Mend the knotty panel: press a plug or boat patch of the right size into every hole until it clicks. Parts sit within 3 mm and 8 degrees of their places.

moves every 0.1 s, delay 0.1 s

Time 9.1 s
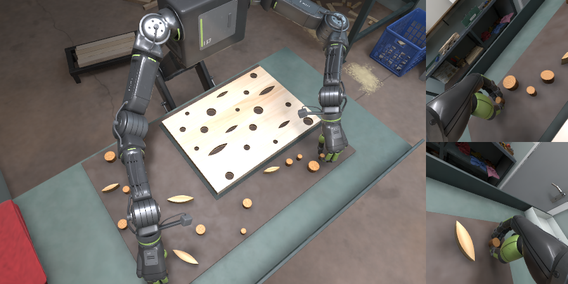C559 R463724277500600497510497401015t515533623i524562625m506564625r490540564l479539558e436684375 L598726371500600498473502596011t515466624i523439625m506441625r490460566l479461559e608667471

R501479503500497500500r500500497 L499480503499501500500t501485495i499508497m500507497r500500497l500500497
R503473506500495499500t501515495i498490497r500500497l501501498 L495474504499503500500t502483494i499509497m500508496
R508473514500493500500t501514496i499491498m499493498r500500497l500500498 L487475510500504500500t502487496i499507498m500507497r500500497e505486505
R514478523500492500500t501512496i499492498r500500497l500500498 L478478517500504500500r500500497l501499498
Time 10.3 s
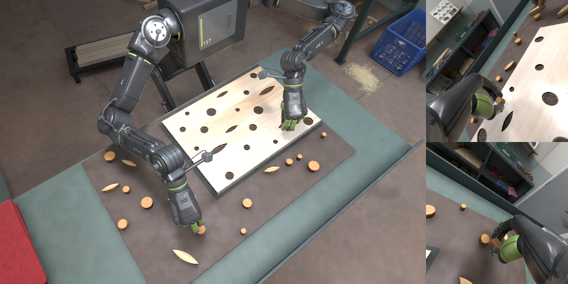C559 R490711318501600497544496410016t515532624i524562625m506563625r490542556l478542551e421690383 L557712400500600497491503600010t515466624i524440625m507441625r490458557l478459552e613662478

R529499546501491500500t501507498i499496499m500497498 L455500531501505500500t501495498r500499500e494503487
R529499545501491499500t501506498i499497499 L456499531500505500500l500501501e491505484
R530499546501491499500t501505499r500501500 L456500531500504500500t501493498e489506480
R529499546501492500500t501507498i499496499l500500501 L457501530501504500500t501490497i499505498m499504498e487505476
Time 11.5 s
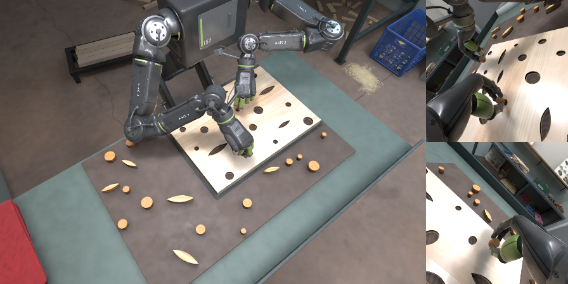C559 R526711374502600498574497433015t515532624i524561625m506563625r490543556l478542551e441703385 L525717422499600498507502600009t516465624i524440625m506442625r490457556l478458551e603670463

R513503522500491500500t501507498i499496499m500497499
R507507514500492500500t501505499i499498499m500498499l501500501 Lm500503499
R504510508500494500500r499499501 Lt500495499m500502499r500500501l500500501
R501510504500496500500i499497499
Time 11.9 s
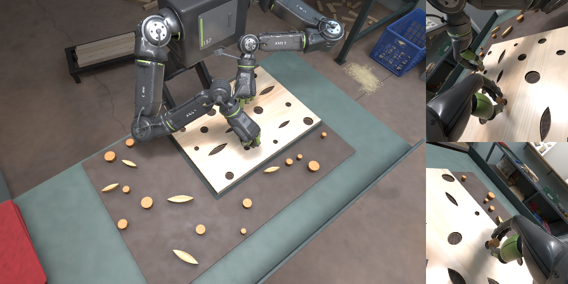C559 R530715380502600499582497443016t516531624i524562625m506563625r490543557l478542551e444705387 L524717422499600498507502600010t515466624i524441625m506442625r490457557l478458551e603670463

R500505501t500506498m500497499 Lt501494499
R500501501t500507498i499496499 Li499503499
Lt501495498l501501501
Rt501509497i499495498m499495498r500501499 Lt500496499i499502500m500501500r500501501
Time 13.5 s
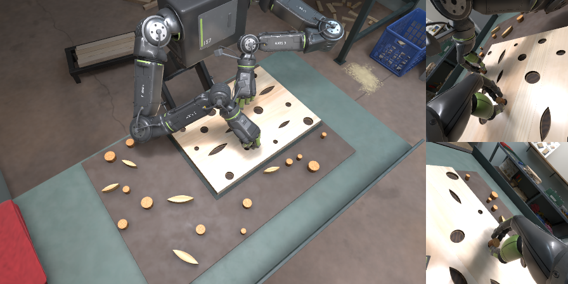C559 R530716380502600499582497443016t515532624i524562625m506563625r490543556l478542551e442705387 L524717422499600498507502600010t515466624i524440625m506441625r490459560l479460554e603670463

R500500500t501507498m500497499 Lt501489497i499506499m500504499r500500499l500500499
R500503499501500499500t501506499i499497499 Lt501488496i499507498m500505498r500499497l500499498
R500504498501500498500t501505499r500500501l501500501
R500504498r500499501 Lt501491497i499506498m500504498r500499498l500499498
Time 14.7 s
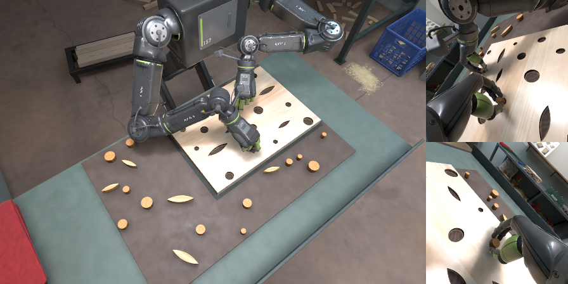C559 R530718379504600499582496443027t515526625i524568625m506569625r490542558l478541553e440706388 L525719422499600497507503600009t515465624i524440626m506442625r490458557l478459552e603671464

R505481497497500497500i500503500r500500504l500499502 L501504500t500492498i499505498m500503499l501500499
R511491492496500497500m501500500r500499505l501498503 L501505501t500495498i499504498m500502499
R511502492497500498500r500499505l501498503 L501506501t500497499i500502499m500501499
R507509497 L501505501t501500500i500500501m500500501r500500501l500500501
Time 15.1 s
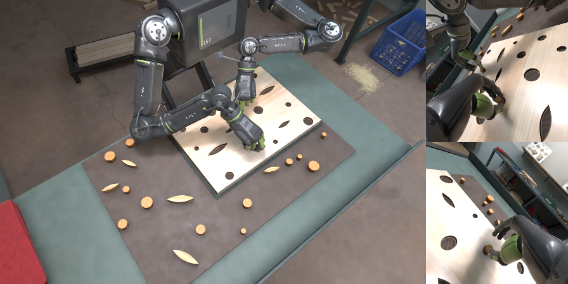C559 R534715376508600495582491444030t515524625i524569626m506569625r490541564l479539556e443706387 L525720422499600497507503600010t515466624i524440625m506442625r490458556l478459551e603672465

R502512500l500500502 L500502501t500502500i500497500m500498500
R500515502t500501500 Lt500504500i500496500m500496500
R499517501 L500493500499500500500t500506500i500494500m500493500r500501502l500500502e501493498
R499516499l500500501 L501483499497500500500i500496500l500501504
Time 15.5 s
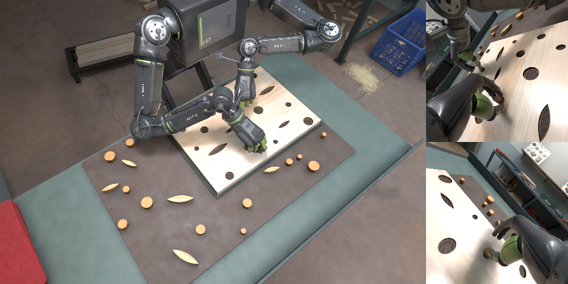C559 R534716376509599494582490444029t514525624i524569626m507569625r490541565l479538558e443706388 L525719423499600496507505600021t515471624i524434626m506436625r490458559l478459553e603672465

R499510498 L500482493496500500500r500503504
R500499498t501500501l500501501 L500492485496500500500r500503504l501502503
R498492494499503500500 L500503485497500500500l501501503
R492490487499507499500 L499509494r500500502l501501503
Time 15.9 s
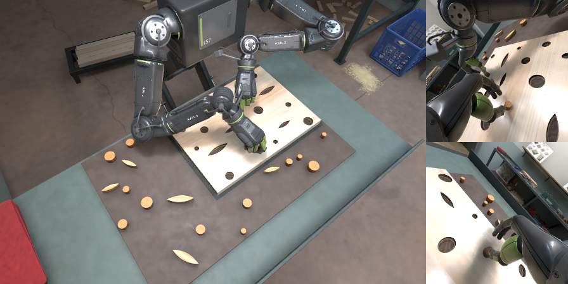C559 R534715374507600495581491442029t515525625i524569626m507569625r490541566l478539559e444706387 L525717418499600491507509599024t515472624i524434625m506434626r490461563l478461557e603670463

R484492477500512499500t500498500i500501500m500502500 L498511500
R478495467500515500500 L498512502r500499501
R474497460500516501500i500501500 L498511501r500499501
R473498458500517500500e484491496 L498506501t506498501r500499501
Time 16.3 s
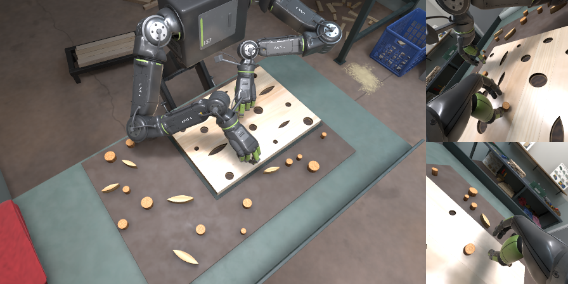C559 R525713361506600494567491427032t515523625i524570626m507571625r490541566l478539559e438703386 L525721417499600490508510599025t510474624i524434625m506434626r490461564l479461559e602673464

R474499457500517500500e486491496 L498504502t508498501r500499502
R474498457500517500500 L499503502t509498501
R473498457500518500500 L499497501t510498501r500500501
R473498458501517501500 L498486501t511498501e500490496
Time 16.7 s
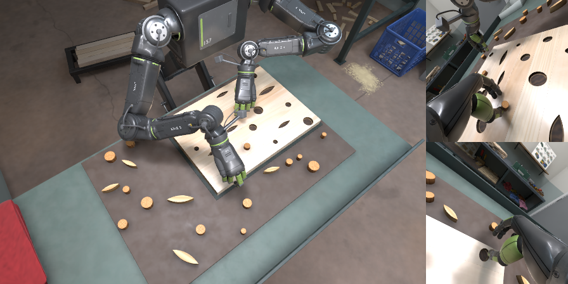C559 R513713341504600493545492411033t515523625i524570626m507571625r490541566l478539559e433700385 L525720418500600491508509599024t511473624i524434625m506434626r490460566l479461559e603673464

R474498459501517501500 L500482495500499501500t510498500e499486495
R474498459500517500500 L506486485500497500500e501488497
R474499459500517500500 L513492473500495500500t497502500i500499500m500499500e501491498
R474499458500517501500 L519495461501494500500t495503500e500492497
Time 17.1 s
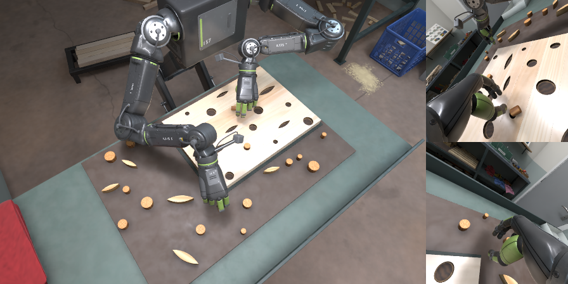C559 R501713323502600495521494402033t515523625i524570626m507571625r490541566l478539559e433696382 L527715410500600491503509600023t520471625i524433625m506434626r490460566l479461559e603668462

R475499458500517501500 L523496454501494501500t495502500e499494497
R475498459500517500500 L524497452501494501500e496494494
R474499459500517500500 L523497452500494500500e493494490
R474499459500517500500 L523498453500494500500e491496488
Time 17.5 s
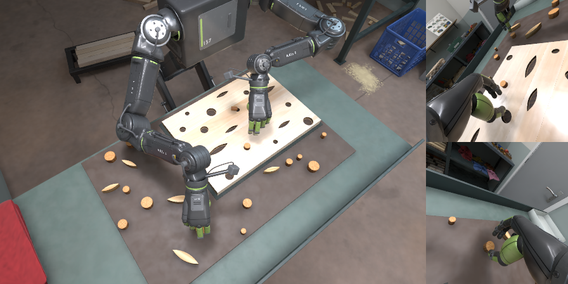C559 R489713304501600496495496400033t515523625i524570626m507571625r490541566l478539559e436692379 L537714389500600494494506600026t515473625i524433625m506433626r490460566l479461559e601665459

R477499463500517500500 L523499453501494500500e488499486
R481498469499517500500 L524499452500494500500e485499484
R486500478499517501500 L521499458500494500500e484497483
R491505486500517501500 L518499465500494500500
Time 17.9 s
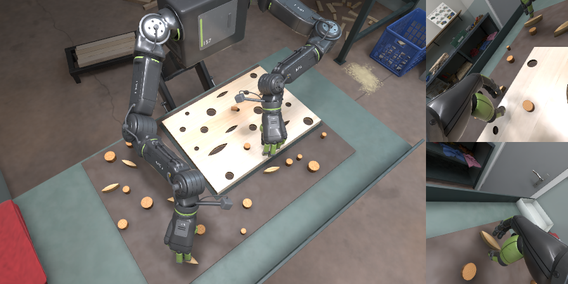C559 R480714289500600497469497405033t515523625i524570626m507571625r490541566l478539559e444687375 L547714368500600496485504599026t515473625i524433625m506433626r490460566l479461559e595663453

R496509493500514500500 L513502475500494500500
R498509497500510500500 L509506483500493500500
R499508500500506500500 L505510490500494500500
L502511496500496500500
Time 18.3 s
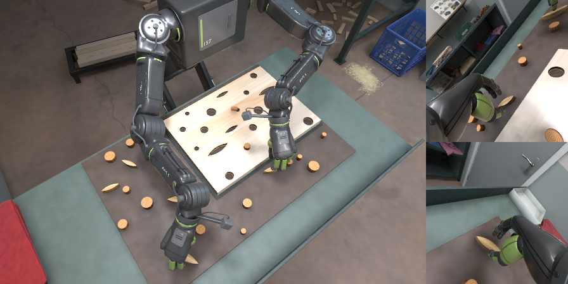C559 R479718287499600498454498411033t515523625i524570626m507571625r490541566l478539559e450686374 L551717359500600497476503597026t515473625i524433625m506433626r490460566l479461559e589665448

L501509500
hold
hold
hold
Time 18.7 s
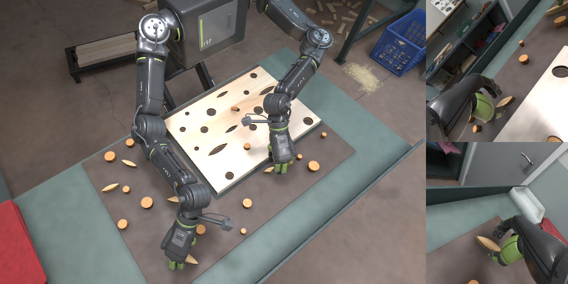C559 R479719287499600498454498411033t515523625i524570626m507571625r490541566l478539559e450686374 L551720358500600497474503597026t515473625i524433625m506433626r490460566l479461559e589666448

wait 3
R500505501 L500506500
R500511500 L500513499500499500500
R501513501 L499514500
R501510501t500502500i500499500 L500511501t500498500m500501500
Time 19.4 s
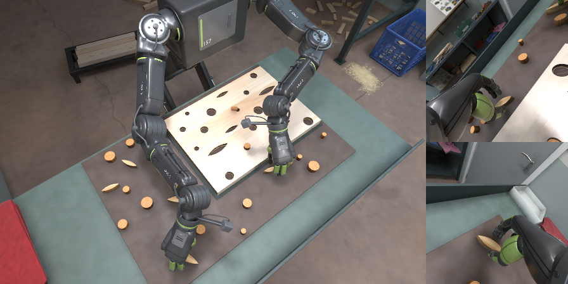C559 R479722286499600498454498411033t515523625i524570626m507571625r490541566l478539559e450688375 L551724358500600497474503596026t515473625i524433625m506433626r490460566l479461559e587669448

R500506502499500500500t500508498i499496499m500497499 L501507502t500492498i500503499m500503499r500500499
R500503502t500506500i500495500m500496500 L500503502t500494500i500505500m500505500r500499500
Ri500495500m500496500 L500501501m500505500r500499500
R500500501t500502501i500496501m500496501 L500501501t500498500i500504500m500504500r500500501
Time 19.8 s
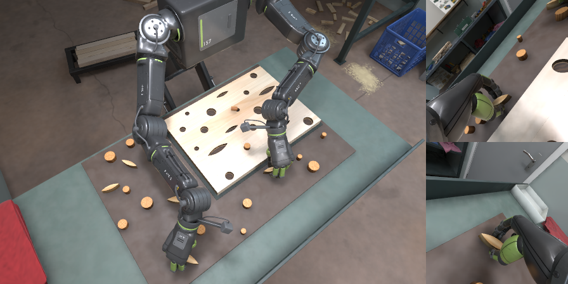C559 R479725286499600497454497411023t515529624i524566625m507568625r490541566l478539559e450689375 L551727358500600497473503596016t515467624i524436625m506437625r490459566l479461559e587670448

Rt500502500i500497500m500496500 Li500501500m500501500r500501500
R501497502t500502499m500499500 L500497502t501486495i499506498m500506497r500500498l500500499
R501492502t501515495i499493497m499495497r500500499l501500499 L500493502t502475490i498512496m500512495r500500497l500500497e499493497
R500487502t503525490i498488495m499490495r500500497l501500497 L500487502t503470486i497516494m499515493r500500497l501500497
